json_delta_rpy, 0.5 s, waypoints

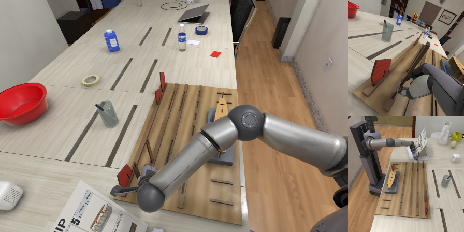R 607 14 96, 40 12 -91, 27 -96 -1, 5, tips 13 27 105, 13 53 106, 6 37 57, -8 34 52. Base. Camera 353 199 711, 34 -60 -73, -89 -45 -5

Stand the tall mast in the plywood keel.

{"arm": {"position": {"x": -26.9, "y": -58.1, "z": 80.0}, "rotation": {"roll": 0.0, "pitch": -0.4, "yaw": 18.1}, "grip": 0.00, "thumb": {"thumb_x": 0.9, "thumb_y": 11.4, "thumb_z": -3.1}, "index": {"index_x": 1.3, "index_y": -10.4, "index_z": -3.4}, "middle": {"middle_x": 0.0, "middle_y": 1.1, "middle_z": -4.2}, "ring": {"ring_x": 0.0, "ring_y": 1.0, "ring_z": -3.6}}, "base": {"forward": -0.1, "left": -0.4, "turn_left": 0.0}}
